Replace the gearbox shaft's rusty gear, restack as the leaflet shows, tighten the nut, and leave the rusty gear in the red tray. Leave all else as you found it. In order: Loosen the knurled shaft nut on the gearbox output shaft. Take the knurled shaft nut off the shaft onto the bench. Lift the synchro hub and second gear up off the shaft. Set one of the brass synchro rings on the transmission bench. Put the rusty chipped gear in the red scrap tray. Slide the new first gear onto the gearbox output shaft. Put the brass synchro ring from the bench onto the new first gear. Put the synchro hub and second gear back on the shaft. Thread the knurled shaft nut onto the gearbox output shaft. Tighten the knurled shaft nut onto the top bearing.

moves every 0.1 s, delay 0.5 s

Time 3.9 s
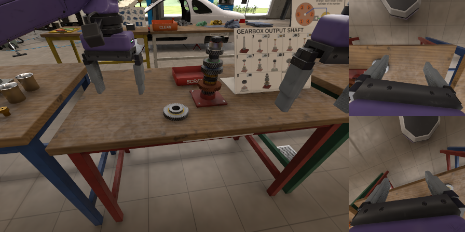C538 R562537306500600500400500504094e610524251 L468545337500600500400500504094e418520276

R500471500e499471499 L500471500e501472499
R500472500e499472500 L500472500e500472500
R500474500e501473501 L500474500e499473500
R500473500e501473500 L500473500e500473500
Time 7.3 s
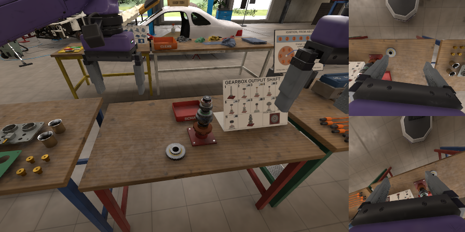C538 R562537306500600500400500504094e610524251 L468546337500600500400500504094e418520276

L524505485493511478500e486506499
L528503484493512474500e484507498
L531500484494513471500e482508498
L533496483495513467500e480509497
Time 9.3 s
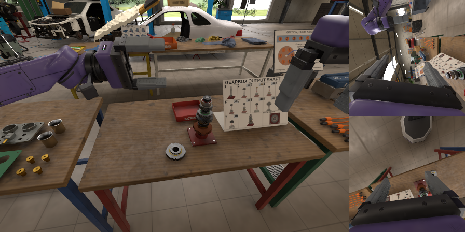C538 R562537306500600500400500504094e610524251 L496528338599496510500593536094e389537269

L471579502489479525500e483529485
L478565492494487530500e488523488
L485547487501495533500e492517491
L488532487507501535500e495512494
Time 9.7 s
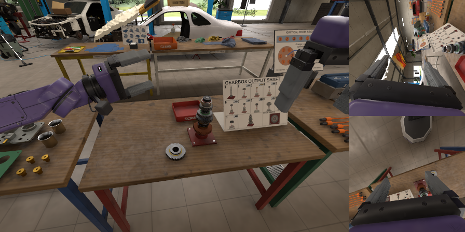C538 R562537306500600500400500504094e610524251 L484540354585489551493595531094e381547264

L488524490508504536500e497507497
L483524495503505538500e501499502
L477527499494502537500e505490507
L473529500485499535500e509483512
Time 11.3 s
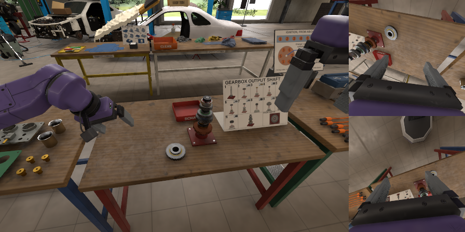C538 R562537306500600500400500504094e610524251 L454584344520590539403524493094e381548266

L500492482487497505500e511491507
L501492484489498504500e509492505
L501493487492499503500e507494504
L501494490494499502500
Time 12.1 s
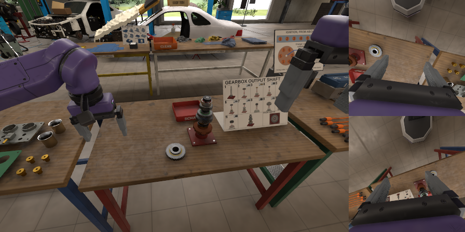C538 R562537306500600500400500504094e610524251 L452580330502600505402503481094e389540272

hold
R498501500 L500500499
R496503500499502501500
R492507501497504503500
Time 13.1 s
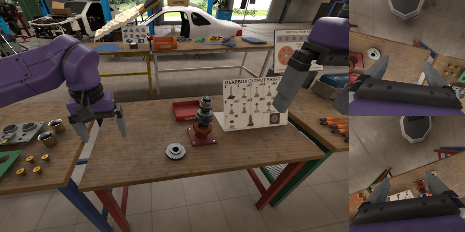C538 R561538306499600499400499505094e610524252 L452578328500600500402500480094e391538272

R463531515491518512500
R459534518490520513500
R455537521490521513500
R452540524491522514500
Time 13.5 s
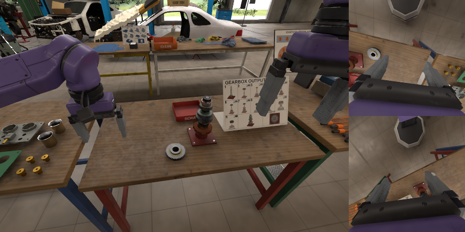C538 R555543307492599492401494516094e609524255 L452578328500600500402500480094e391538272

R451542528492524515500
R450545531493525515500
R450547534494526516500
R450549536495526517500e496518526
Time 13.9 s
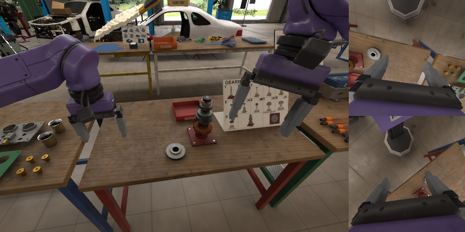C538 R544552312478596484408485536094e608526261 L452578328500600500402500480094e391538272

R451551538496527517500e497521527
R453551539497527517500e497523527
R455551539499527518500e496524526
R457550537500527518500e496525525
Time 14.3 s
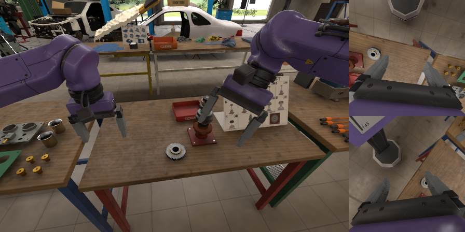C538 R528566320460590482423477560094e606529268 L452578328500600500402500480094e391538272

R460549535501526519500e496527524
R463547531501525520500e495528523 L500500500
R467544528502524520500e495529521
R471540524502524520500e495530520
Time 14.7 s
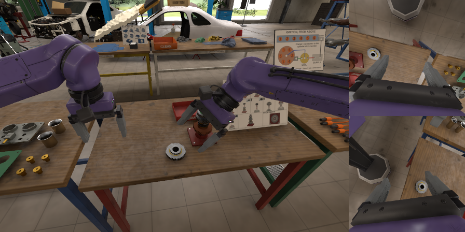C538 R512582332441580491448470580094e604535277 L452578328500600500402500480094e391538272

R475536520502523521500
R478532515502522521500
R482529510502521522500
R486525506502520521500e493530514
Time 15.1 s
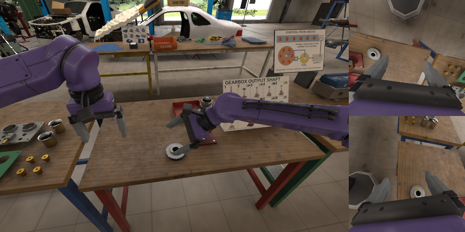C538 R498599343426566510480464591094e602544286 L452578328500600500402500480094e391538272

R489521502501519522500e495531512
R493518499500518521500e493529511
R496515496500516521500e495529509
R499513494499515520500e494529508
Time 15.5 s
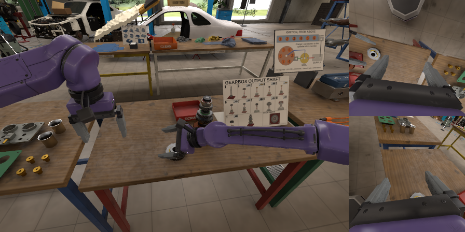C538 R489611351418548531512462592094e600553292 L452578328500600500402500480094e391538272

R501511493499514520500e494528507
R503509492498514519500e496527505
R504508491498513517500e494523505
R505507490498511515500e497521503
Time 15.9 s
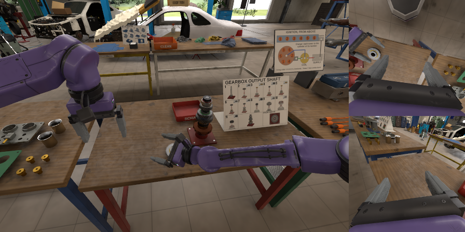C538 R484618352418528550540467585094e598563296 L452578328500600500402500480094e391538272

R506505491498510514500e496518502
R507505492498509512500e496515502
R506504493498507510500
R505504494498506508500
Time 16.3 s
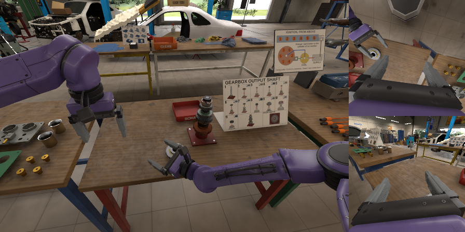C538 R484623350423511563560479578094e596572299 L452578328500600500402500480094e391538272

R504503496499504506500
R503502497499503504500
hold
hold
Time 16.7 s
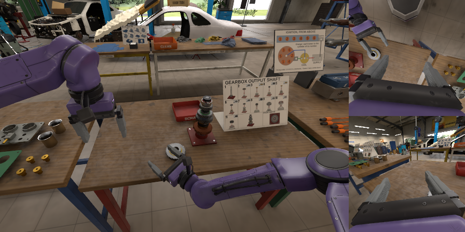C538 R486624347430501571571492570094e595578300 L452578328500600500402500480094e391538272

hold
hold
B505500492
B516500478
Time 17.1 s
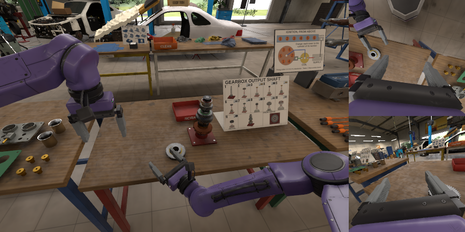C538 R488625345434497575575499566094e594581300 L452578328500600500402500480094e391538272

B528499460
R502502504 L503502505 B538498446
R503502504 L503502505499500501500 B545497435
L503500502 B550497430
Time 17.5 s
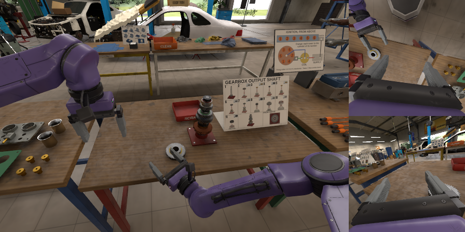C538 R488625345434497575576500566094e594581300 L452578328500600500402500480094e391538272

B551497429
B549497432
B543498440
B534498452
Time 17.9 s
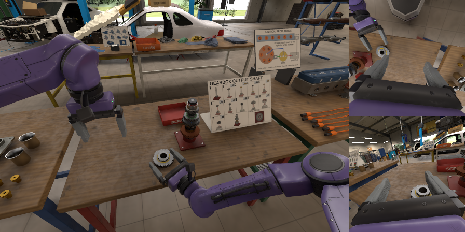C538 R488625345435497576576500565094e593581299 L452578328501600500402501480094e390538267

B523499468
R499498497 B511500485
R497498497 L497499496
L497499496
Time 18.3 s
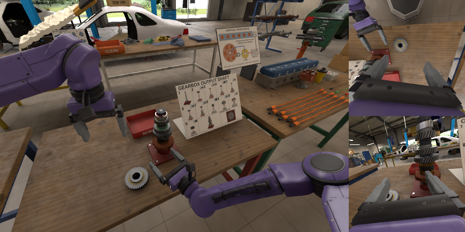C538 R488625345434497575575500566094e593581299 L452578328500600500402500480094e390538267

hold
hold
hold
hold
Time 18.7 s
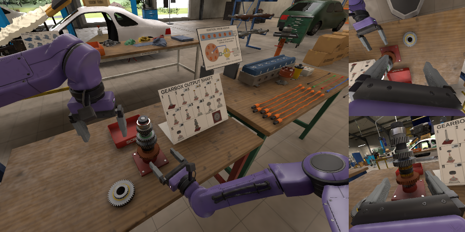C538 R488626345434497575575500566094e594581299 L452578328500600499402500480094e391538272

hold
hold
hold
R501500500
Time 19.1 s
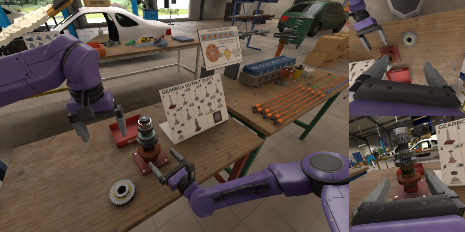C538 R488625345434497575576500566094e594581300 L452578328500600500402500480094e391538272

hold
hold
R499499499 L503500504
L507500511500499500500
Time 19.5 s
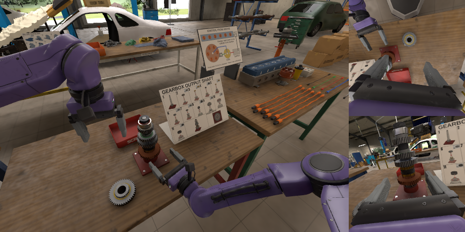C538 R488625345434497575575500566094e594581300 L452578328500600500402500480094e391538273

R498499498500499500500 L515499523500497500500
R498498497 L521499535500496500500
R497498496 L528498545500495500500
R497498497500499500500 L531499550500495500500
R498498498 L532499551501494500500
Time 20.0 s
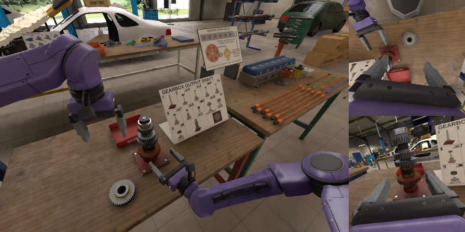C538 R488625345434497575575500566094e595581300 L452578329500600500402500480094e391538273

R499498498 L530499548501495500500
L526499541501495500500
L521499534
L515499524501497499500
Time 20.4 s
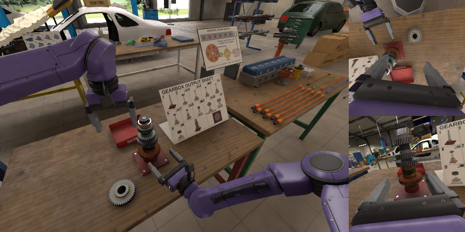C538 R487625344434497575575500566094e594581300 L459577340500600499403500475094e399536280

L510499516
R499500500 L505499509
hold
hold
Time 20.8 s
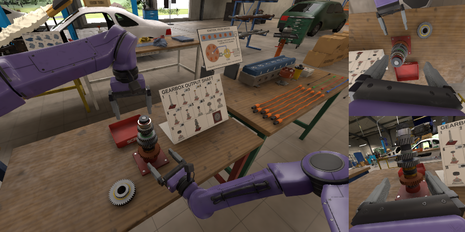C538 R487624344433497575575500567094e594581300 L468577355499600499405499470094e414534290

hold
hold
L500503501500500500494
L500507501500500500480
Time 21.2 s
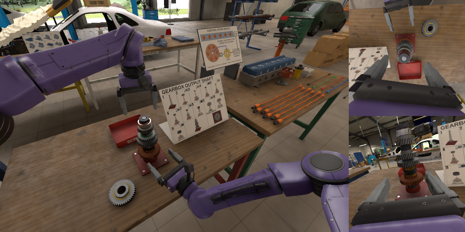C538 R487624344433497575575500567094e594581300 L472577360500600499405500468094e422535294

L501515503
L501522505500500500487
L501527506
L501528506500500500495
L501525505
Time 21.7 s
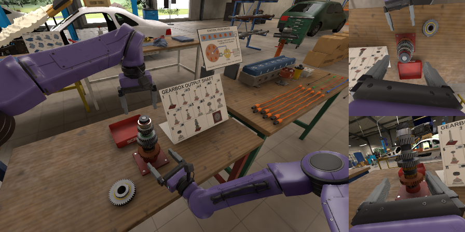C538 R486624344433497574575500567094e594581300 L472577360500600500405500468075e422535294

L501521504
L501515503
L501510502
L500506501
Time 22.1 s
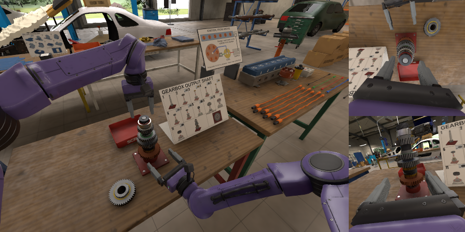C538 R486624344433497574575500567094e594581300 L472584362500600500405500468056e421538296

hold
hold
hold
L500499500500500500460
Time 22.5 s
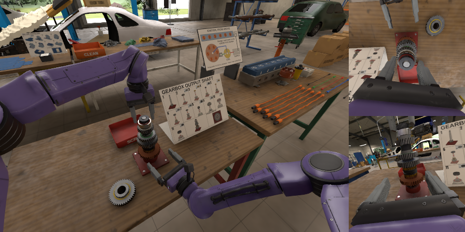C538 R486624344433497575575500567094e594581300 L472591363500600500405500468056e421541297

L501499500500500500460
L501499500500500500460
L500499500501500500490
L500499500500496500490
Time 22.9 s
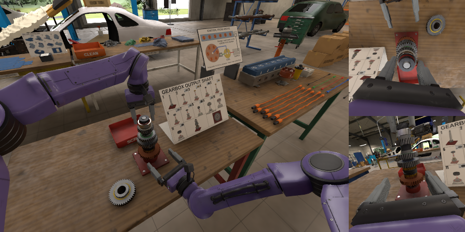C538 R486624344433497575575500567094e594581300 L472592364500600500405500468056e420542298

L500499500500476500490
L500499500500453500500
L500499500500434500500
L500499500500426500500
L500499500500424500500
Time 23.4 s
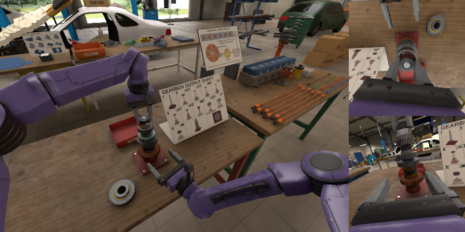C538 R486624344433497575575500567094e594581300 L472592364500600500405500468038e420542298

L501499500500424500500
L501499500500424500500
L501499500500424500500
L501499500500423500500
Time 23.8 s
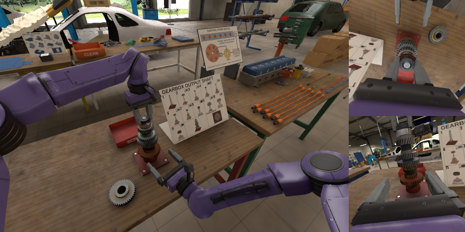C538 R486624344433497575575500567094e594581300 L472592364500600500425500434038e420542298

L501499501500423500500
L501499501500424500500
L500499501500424500500
L500499501500424500500
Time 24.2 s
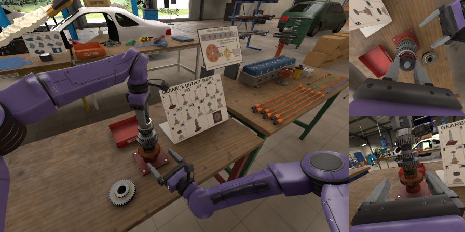C538 R487624344433497575575500567094e594581300 L472592364500600500500500400038e420542298

L500499501500424500500
L500499501500424500500
L500499501500424500500
L500499501500424500500
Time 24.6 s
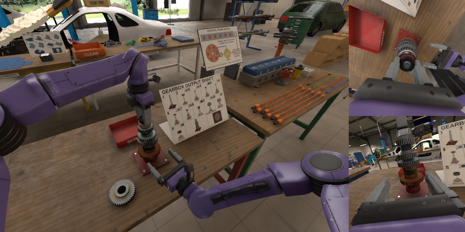C538 R487624344433497575575500567094e594581300 L472592363500600500576500435038e420543298

L500499501500424500500
L500499501500424500500
L499499501500423500500
L499499501500423500500
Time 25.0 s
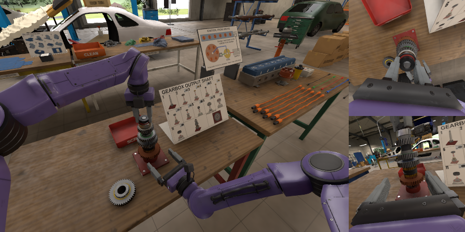C538 R486624344433497574575500567094e594581300 L472592363500600500599500515038e420543298

L499499501500423500500
R500500500 L499499500500424500500
L499499500500424500500
L499499500500424500500
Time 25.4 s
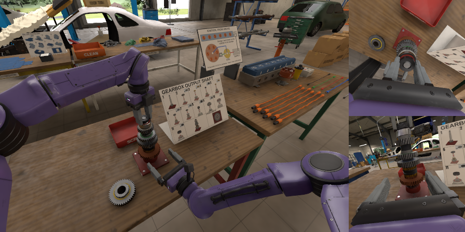C538 R486624344433497575575500567094e594581300 L472592363500600500554500584038e419544299

L500499500500428500500
L500499500500448500500
L500499500500471500500
hold
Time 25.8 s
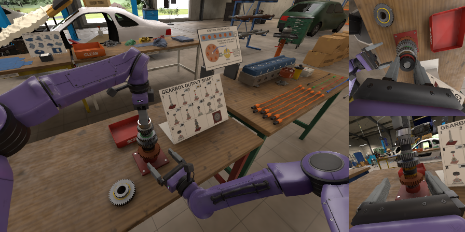C538 R486624344433497574575500567094e594581300 L472592363500600500471500596038e419545299

hold
hold
hold
hold
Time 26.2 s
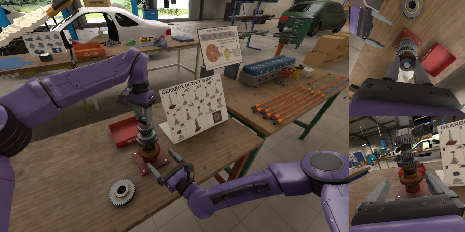C538 R486624344433497574575500567094e594581300 L472592364500600500411500546038e419546299

hold
L500498499
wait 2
L500498499500524500512
L500498499500549500500
L500498499500569500500
L500500500500576501500
L500500500500577501500
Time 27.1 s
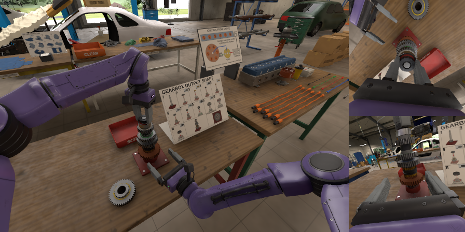C538 R487624344433497575575500567094e594581300 L472592363500600500407500538038e419546299

L500501500500578500500
L500500500500578500500
L500500500500578500500
L500500500500578500500
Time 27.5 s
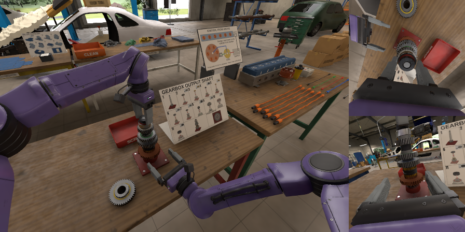C538 R487624344433497574575500567094e594581300 L472591364500600500430500572050e419545299

L500500500500578500500
L500500500500578500500
L500499500500578500500
L500499500500578500500
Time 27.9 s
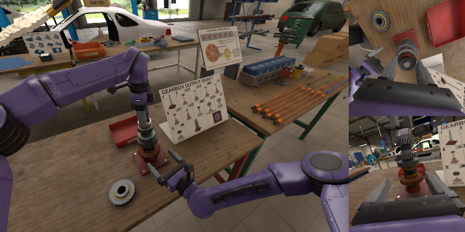C538 R486624344433497575575500567094e594581300 L472591363500600500510500599050e420544299

L500499500500578500500
L500500500500578500500
L500500500500578500500
L500500500500578500500
